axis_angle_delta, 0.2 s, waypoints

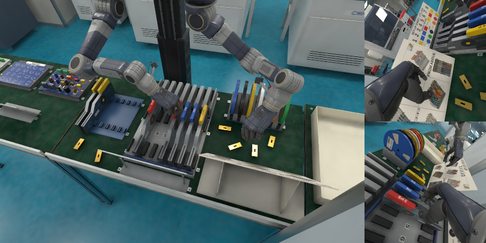R 380 157 979, 2 3 -100, 2 100 3, 22, tips 15 28 124, 24 65 126, 7 65 126, -10 40 63, -21 39 58. L 439 503 1003, 12 12 -99, -71 70 0, 17, tips 15 -24 124, 15 -69 125, 6 -43 74, -10 -40 66, -22 -39 60. Base. Camera 927 424 1716, -55 -23 -80, -29 95 -7

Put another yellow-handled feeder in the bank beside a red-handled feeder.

right position: -0.7 -5.3 -0.4; rotation: -0.63 0.56 0.54 0.9; gripper: 2.2; thumb: -0.1 0.0 0.0; index: 0.0 0.0 0.0; middle: 0.0 0.0 0.0; ring: 0.0 0.0 0.2; little: 0.0 0.0 0.1
left position: 0.0 0.0 0.0; gripper: 1.8; thumb: 0.0 0.0 0.0; index: 0.0 0.0 0.0; middle: 0.0 0.0 -0.1; ring: 0.0 0.0 0.0; little: 0.0 0.0 -0.1
base: 0.0 0.0 0.0
